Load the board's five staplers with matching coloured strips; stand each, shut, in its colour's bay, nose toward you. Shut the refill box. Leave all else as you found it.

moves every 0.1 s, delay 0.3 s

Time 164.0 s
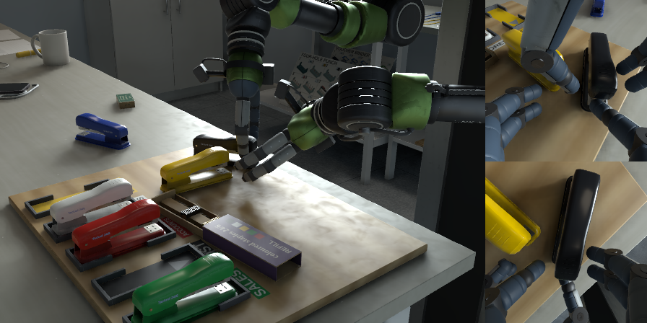C523 R500588473500600506510494599047t500467645i512531647m488531646e572547534 L504593462424561521532506595054t500536645i512464647m488465647e626551429

hold
hold
L499503500499499500500t500502501
R499499500 Lt500503501
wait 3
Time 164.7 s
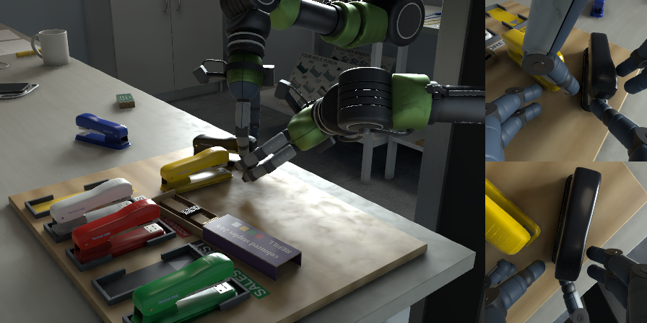C523 R500588473500600506510494599047t500467645i512531647m488531646e572547534 L504593462424561522532506595054t500536645i512464647m488465647e626551429

hold
Rt500510500i500510500m500492500
Rt500514500m500489502
Rt500512500m500489501
Rm500488500 Lt500503501
Rm500489499
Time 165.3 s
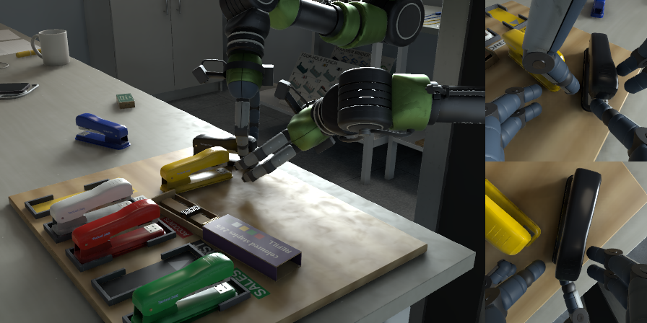C523 R500588472500600506510494599047t500467645i512531647m488531646e571547534 L503593462424561522531506595054t500536645i512464647m488465647e626551429

Rm500490499
Rt500502500m500485497
Rt500503499m500485496
Rt500505499
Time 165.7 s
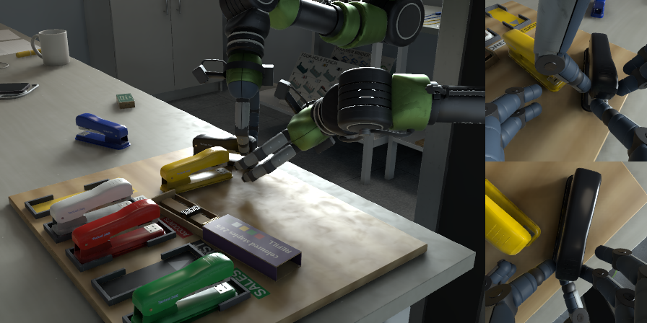C523 R500588472500600506510494599033t500480646i512541647m488519648e571547534 L503593462424561522531506595055t500536646i512464647m488465647e626551429

Rt500506498
Rt500507498
Rt500508498
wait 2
R499497500
R497492501499500499500
R495484502 Lt500504500
R492477503499500498500
R487471505499500497500
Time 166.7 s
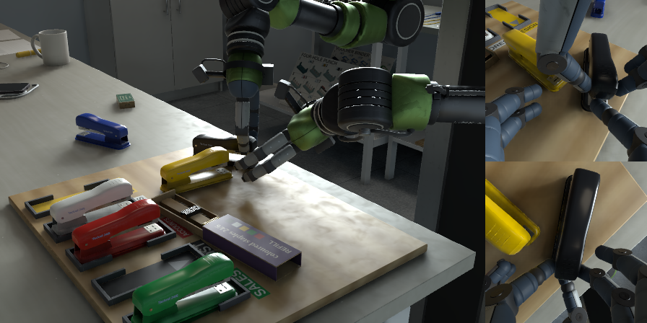C523 R500588473500600507510493599031t500481646i512541647m488517649e571548534 L503593462424561522531506595054t500536646i512464647m488465647e626551429

R482469507499500497500
R477469509498500497500
R474472511498500497500
R470476513499500496500
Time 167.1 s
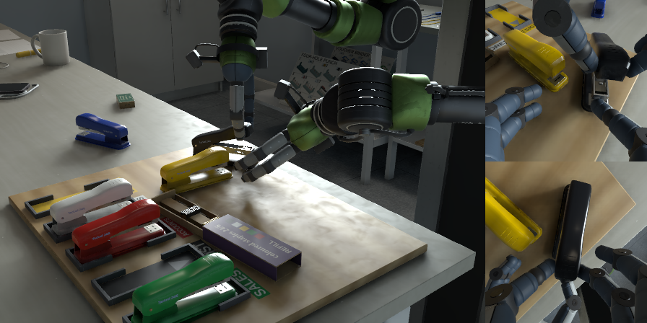C523 R498580474503600505510494599031t500481646i512541647m488517649e569549531 L503593462423561521531506595055t500537645i512464647m488465647e626551429

R467480514499500496500 Lt500503501
R465485515499500496500
R464490516499500497500
R463496516499500497500
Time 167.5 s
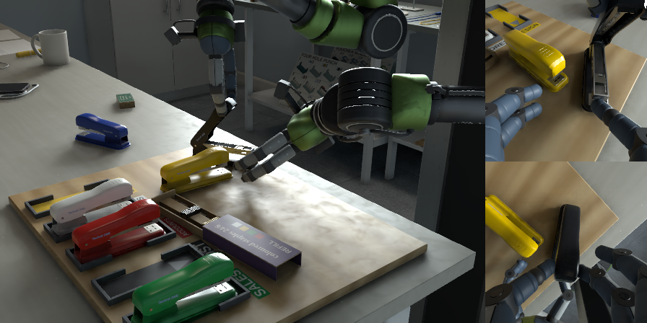C523 R489571477507600503510496599031t500481646i512541647m488517649e561551524 L503593462423561521531506595055t500537645i512464647m488465647e626551429

R463501516499500497500
R464507516499500496500
R466511515499500497500
R472513512499500497500t500500499
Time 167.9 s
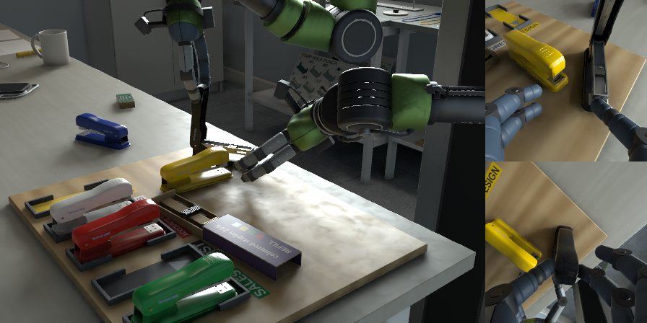C523 R479568481511599502510497599031t500481646i512541647m488517649e548552518 L503593462423561521531506595055t500537646i512464647m488465647e626551429

R479511509499500498500t500501499
R488507506
Rt500505498
Rt500508497
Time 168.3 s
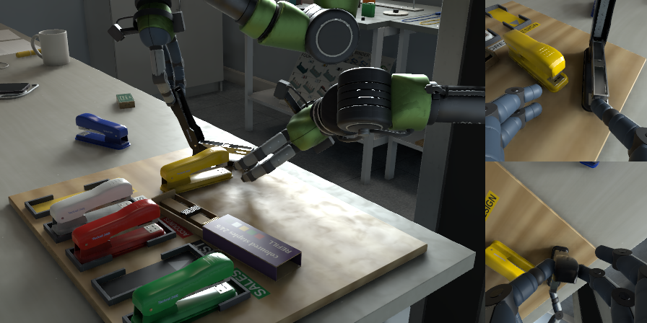C523 R467571486516599500509498600032t500479646i512541647m488516649e538551516 L503593462423561522531506595055t500537646i512464647m488465647e626551429

R500500500t500512497 Lt500502501
hold
Lt500502500
L503501500t500492500i500509500m500509500
Rt500503500 L506497498t500488500i500512500m500512500
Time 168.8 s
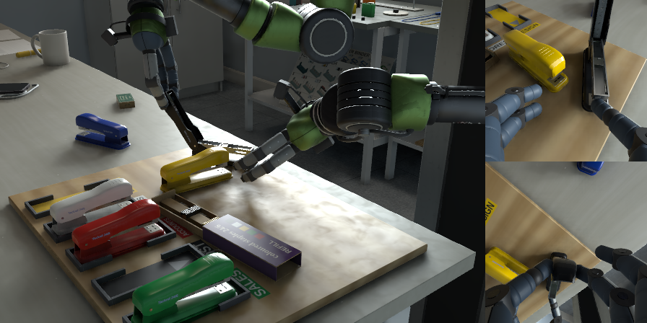C523 R465573487517599500509499600032t500479646i512541647m488515649e536551516 L503593462423561522531505595055t500537646i512464647m488465647e626551429

Rt500504499 L509490493498497497500t500488500i500512500m500512500
Rt500505499 L509480485498491493500t500487500i500513500m500513500
Rt500508497 L503477478498483486500t500487500i500513500m500513500
Rt500511496 L492481472498475480500t500487500i500512500m500512500
Rt500513495 L480487470499470476500t500492497i500507498m500507498
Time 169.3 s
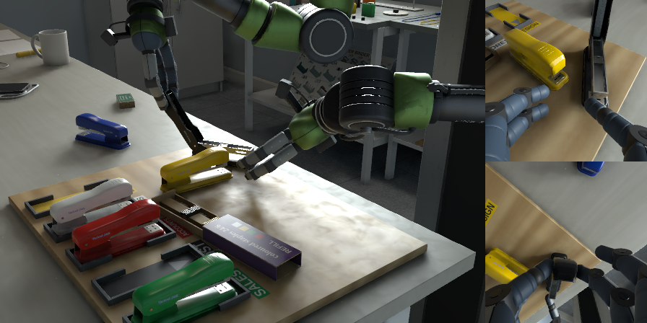C523 R465573487516599500509499600032t500478646i512541647m488515649e536551516 L504592461424562521530506595036t500528646i512474647m488475647e627551429

L474491468500467473500t500496499i500504499m500504499
L472493467503466472500t500492497i500506498m500506498
L472493466505466473500t500485494i500512496m500512496
L472493466508466474500t500500501i500501500m500501500
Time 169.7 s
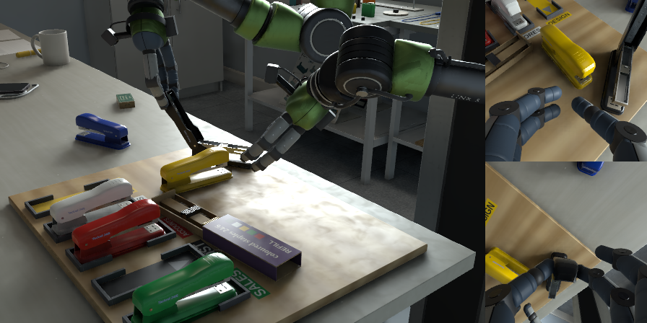C523 R465573487516599500509499600031t500480646i512541647m488515649e536551516 L503587453435576503508504600009t500514646i512487647m488488647e624551429

L473493466511466475500t500496499i500505499m500505499
L473494466513466476500t500507503i500495502m500495502
L475494468514468478500t500505502i500496502
L479495472513473482500m500495502
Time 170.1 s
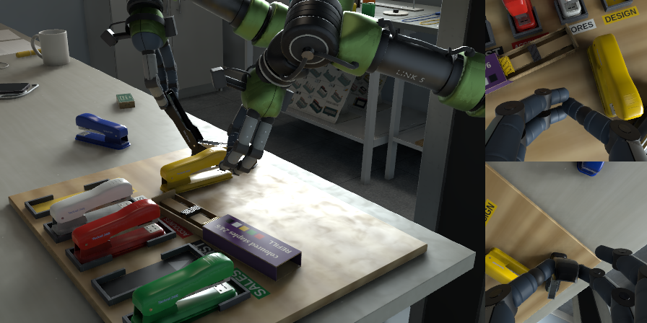C523 R465573487517599500509498600031t500481645i512541647m488516649e536551516 L494585441464592487471502596000t500505642i512495644m488495644e604551430

L484496479510480487500
L490497486507487492500
hold
hold
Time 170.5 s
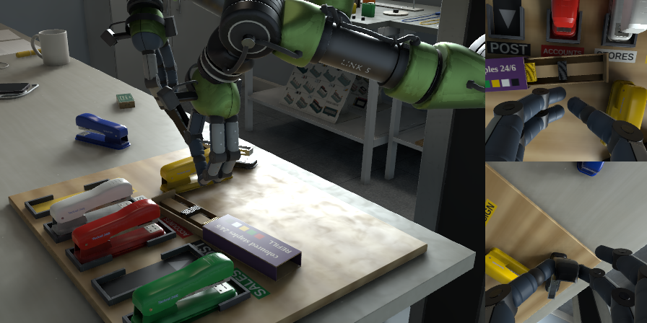C523 R465573487517599500509498600031t500481645i512541647m488516649e536551516 L487584432490599493442500581002t500510645i512491646m488491646e585547427

hold
hold
L500503498
L498508497
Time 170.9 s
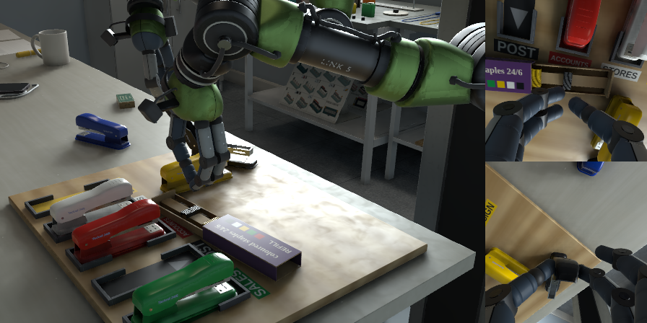C523 R465573487517599500509498600031t500481645i512541647m488516649e536551516 L483583427501600500430500572004t500512645i512490647m488490647e579545425

L496514495500500501500
L495517494
L497517495
L498515496
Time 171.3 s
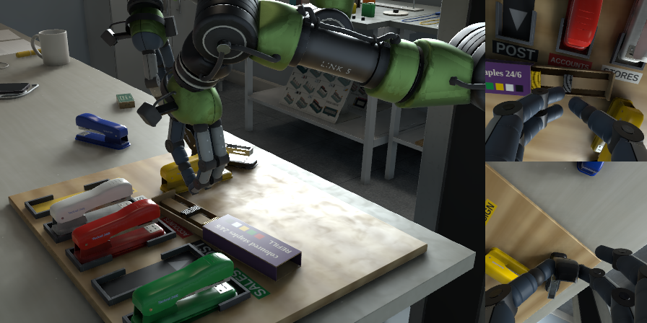C523 R465573487517599500509498600031t500481645i512541647m488516649e536551516 L483585426500600500430500572004t500512645i512490647m488490647e579545425

L500512498
L501509500
L501505500
hold
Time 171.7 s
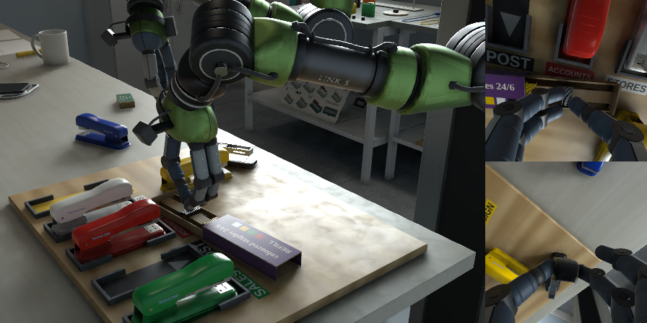C523 R465573487517599500509498600031t500481645i512541647m488516649e536551516 L481590425500600500430500572004t500512645i512490647m488490647e579545424

hold
hold
hold
Lt500496500i500505500m500505500
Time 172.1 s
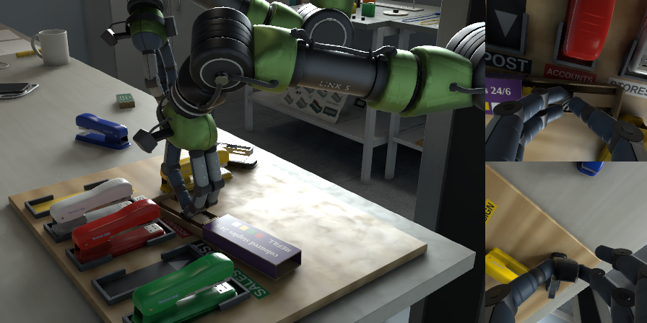C523 R465573487517599500509498600031t500481645i512541647m488516649e536551516 L481592425500600500430500572004t500512645i512490647m488490647e579545424

hold
Lt500496500i500505500m500505500
Lt500499500i500501499m500501499
Lt500497499i500502499m500502499
Lt500494497i500504498m500504498
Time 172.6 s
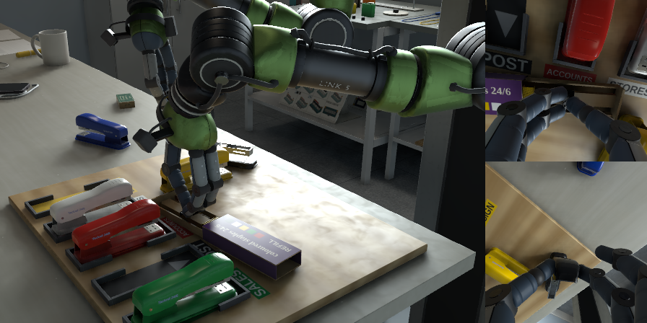C523 R465573487517599500509498600031t500481645i512541647m488516649e536551516 L481592425500600500430500572000t500509645i512493647m488493647e579545424

Lt500493497i500505498m500505498
Lt500493496i500506497m500506497
L502499500
L502493501499501500500
L503485506499504500500
L507478521498513500500
L513475537496524499500
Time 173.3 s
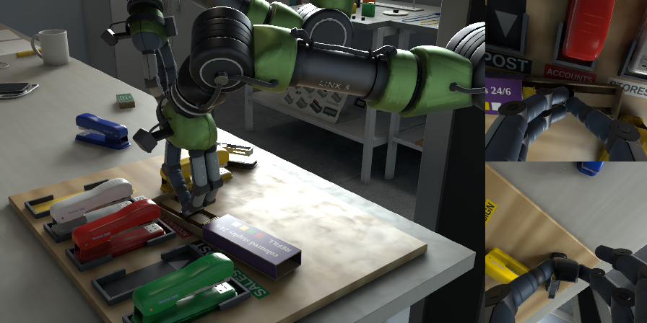C523 R465573487517599500509498600031t500481645i512541647m488516649e536551516 L481592425500600500430500572000t500509645i512494646m488494646e579545424

L518477554494535499500
L522479564493541499500
L523480569493544500500
L524481570493545501500
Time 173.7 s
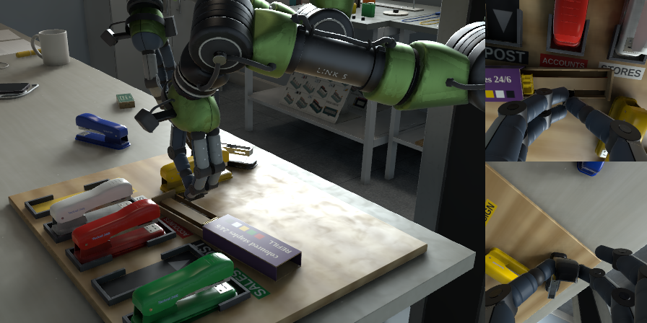C523 R465573487517599500509498600031t500481645i512541647m488516649e536551516 L482587428500600498436501577000t500509645i512494646m488494646e579545426

L525481570493546502500
L524485567493545502500
L521500557494538499500
L515516544495529497500
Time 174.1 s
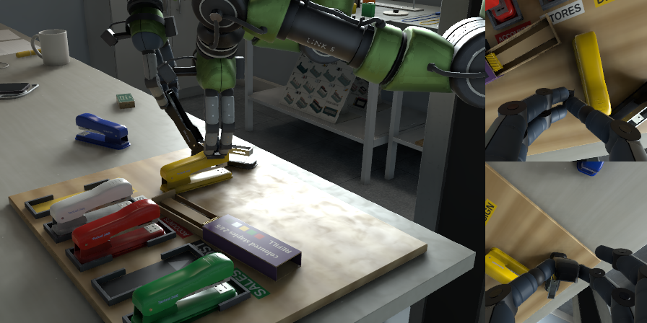C523 R465573487517599500509498600031t500481645i512541647m488516649e536551516 L490580452497599489484510598000t500509645i512494646m488494646e578545433

L510525526497517495500
L505524512498509496500
L502515504
hold
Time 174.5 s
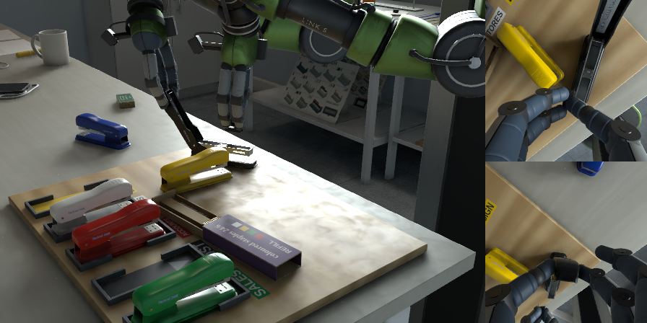C523 R465573487517599500509498600031t500481645i512541647m488516649e536551516 L496578470490598485525517595000t500509645i512494646m488494646e576543440

hold
hold
hold
L498500499500500500500
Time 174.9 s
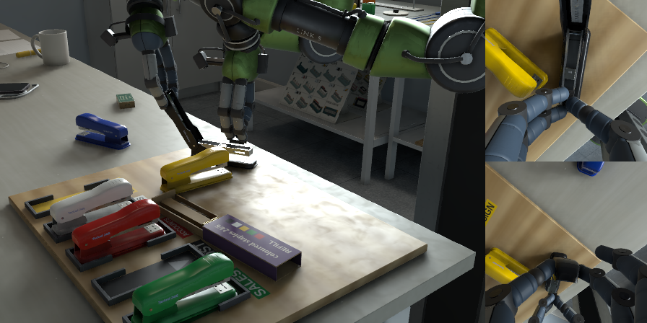C523 R465573487517599500509498600031t500481645i512541647m488516649e536551516 L497585475493598483536518591000t500509645i512494646m488494646e575543442

L495501499499501499500
L495503499499502500500
L497503499
L500503500
L501501501500500500500
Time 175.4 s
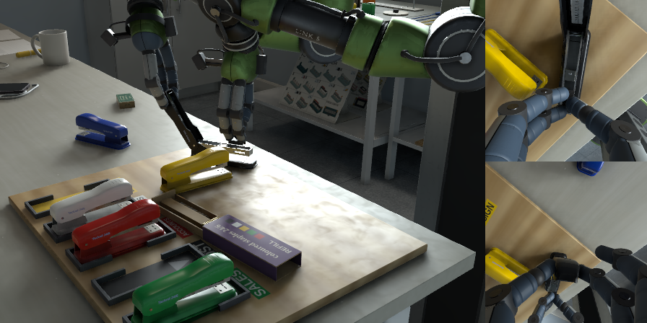C523 R465573487517599500509498600031t500481645i512541647m488516649e536551516 L497585475493598483537518591000t500509645i512494646m488494646e575542442

hold
L502500501
L502501501
hold
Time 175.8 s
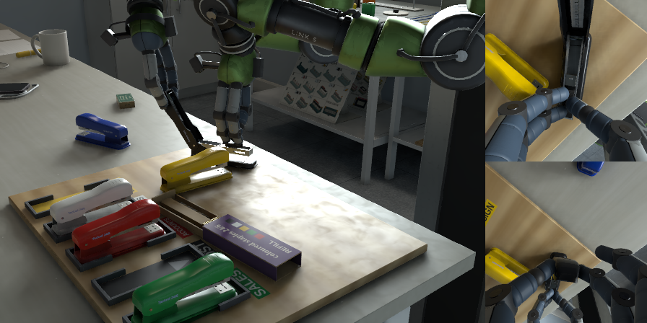C523 R465573487517599500509498600031t500481645i512541647m488516649e536551516 L495586475493598483538519591000t500509645i512494646m488494646e574542442

L501501500
hold
hold
hold
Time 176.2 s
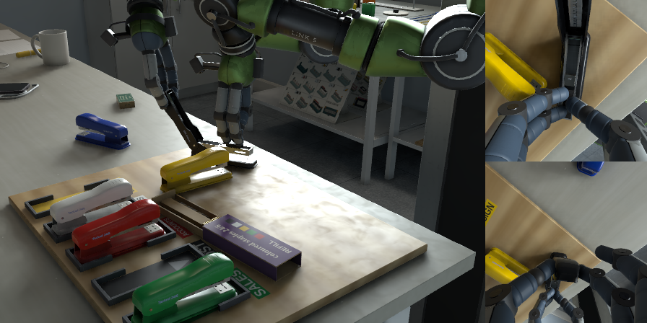C523 R465573487517599500509498600031t500481645i512541647m488517649e536551516 L495587475493598483538519591000t500508645i512494646m488494646e574542443

Lt500494497i500505498m500505498
Lt500498499i500501499m500501499
Lt500502500i500496500m500496500
Lt500504501i500495500m500495500
Li500495501m500495501
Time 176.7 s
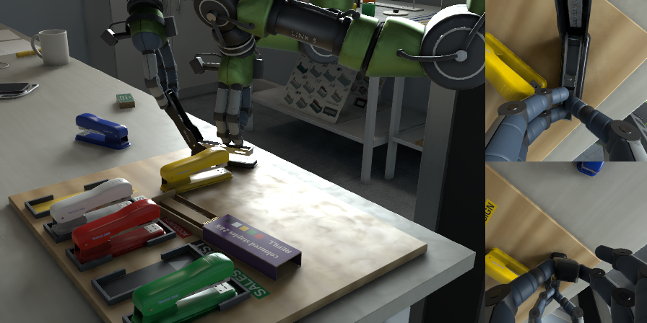C523 R465573487517599500509499600031t500481645i512541647m488517649e536551516 L495587475493598483538519591000t500508645i512494646m488494646e574542443

hold
hold
hold
L501496500
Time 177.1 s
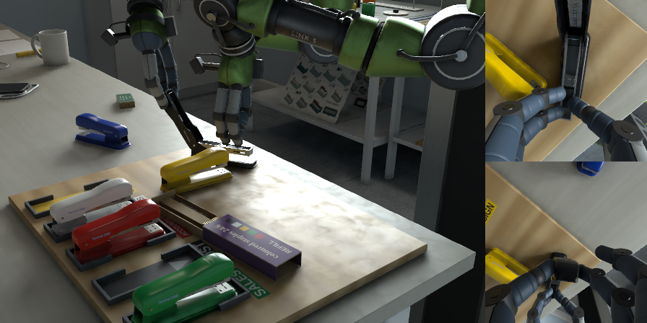C523 R465573487517599500509498600031t500481645i512541647m488517649e536551516 L495587475493598483538519591002t500511645i512491646m488491646e574542443

L501490500
L501484500
L501481500
L502484500
L502490500
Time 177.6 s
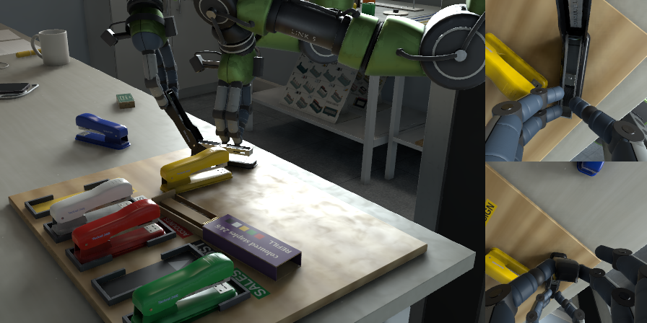C523 R465573487517599500509498600031t500481645i512541647m488517649e536551516 L495585475493598483538519591006t500512645i512489647m488489647e574542443

hold
hold
L501499499
hold
